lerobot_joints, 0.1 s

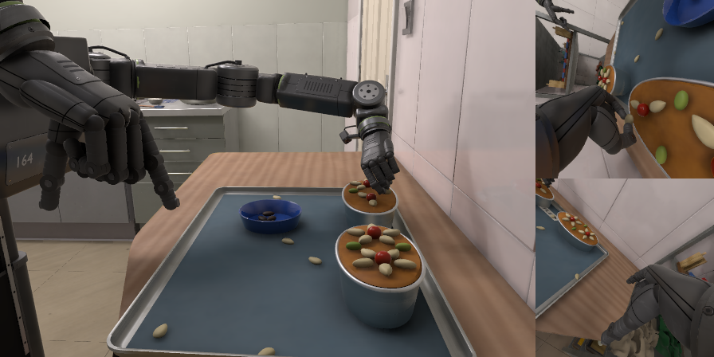R joints 117 88 -95 132 83 -77 39, 418 -309 1166, 0 0 -100, 99 13 0, 61, tips 12 -11 103, 13 89 104, 5 36 62, -8 33 55, -18 33 50. L joints 85 32 -93 42 135 -68 -119, 676 210 1012, 45 -14 -88, 31 95 0, 3, tips 15 -27 91, 15 -48 92, 6 -37 55, -8 -35 49, -18 -34 45. Torso joints 778. Base. Camera 607 -600 1273, -19 94 -28, 98 19 -2
{"right_j1.pos": 117.4, "right_j2.pos": 87.6, "right_j3.pos": -94.6, "right_j4.pos": 131.8, "right_j5.pos": 83.2, "right_j6.pos": -76.5, "right_j7.pos": 38.7, "right_grip.pos": 75, "right_thumb_x.pos": 12.5, "right_thumb_y.pos": -10.6, "right_thumb_z.pos": 103.1, "right_index_x.pos": 13.1, "right_index_y.pos": 89.1, "right_index_z.pos": 103.8, "right_middle_x.pos": 5.2, "right_middle_y.pos": 36.3, "right_middle_z.pos": 62.0, "right_ring_x.pos": -8.2, "right_ring_y.pos": 33.2, "right_ring_z.pos": 55.1, "right_little_x.pos": -18.1, "right_little_y.pos": 33.1, "right_little_z.pos": 49.6, "left_j1.pos": 84.7, "left_j2.pos": 31.6, "left_j3.pos": -92.8, "left_j4.pos": 41.8, "left_j5.pos": 135.4, "left_j6.pos": -67.8, "left_j7.pos": -119.1, "left_grip.pos": 4, "left_thumb_x.pos": 15.0, "left_thumb_y.pos": -26.8, "left_thumb_z.pos": 91.0, "left_index_x.pos": 15.3, "left_index_y.pos": -48.0, "left_index_z.pos": 92.0, "left_middle_x.pos": 5.6, "left_middle_y.pos": -36.8, "left_middle_z.pos": 55.3, "left_ring_x.pos": -8.2, "left_ring_y.pos": -34.9, "left_ring_z.pos": 49.4, "left_little_x.pos": -18.0, "left_little_y.pos": -34.2, "left_little_z.pos": 44.6, "t1.pos": 777.9, "forward.pos": 0.0, "left.pos": 0.0, "turn_left.pos": 0.0}

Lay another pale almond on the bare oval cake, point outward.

{"right_j1.pos": 117.2, "right_j2.pos": 87.7, "right_j3.pos": -94.8, "right_j4.pos": 131.9, "right_j5.pos": 83.1, "right_j6.pos": -76.3, "right_j7.pos": 38.7, "right_grip.pos": 75, "right_thumb_x.pos": 12.5, "right_thumb_y.pos": -10.1, "right_thumb_z.pos": 103.5, "right_index_x.pos": 13.3, "right_index_y.pos": 88.5, "right_index_z.pos": 103.9, "right_middle_x.pos": 5.2, "right_middle_y.pos": 36.3, "right_middle_z.pos": 62.2, "right_ring_x.pos": -8.2, "right_ring_y.pos": 33.3, "right_ring_z.pos": 55.2, "right_little_x.pos": -18.3, "right_little_y.pos": 33.1, "right_little_z.pos": 49.2, "left_j1.pos": 84.5, "left_j2.pos": 31.2, "left_j3.pos": -92.8, "left_j4.pos": 40.9, "left_j5.pos": 135.3, "left_j6.pos": -68.3, "left_j7.pos": -119.8, "left_grip.pos": 0, "left_thumb_x.pos": 15.1, "left_thumb_y.pos": -30.0, "left_thumb_z.pos": 89.8, "left_index_x.pos": 15.3, "left_index_y.pos": -45.2, "left_index_z.pos": 90.9, "left_middle_x.pos": 5.6, "left_middle_y.pos": -36.8, "left_middle_z.pos": 56.5, "left_ring_x.pos": -8.2, "left_ring_y.pos": -34.9, "left_ring_z.pos": 49.9, "left_little_x.pos": -18.1, "left_little_y.pos": -34.2, "left_little_z.pos": 44.3, "t1.pos": 779.1, "forward.pos": -0.2, "left.pos": -0.1, "turn_left.pos": 0.0}
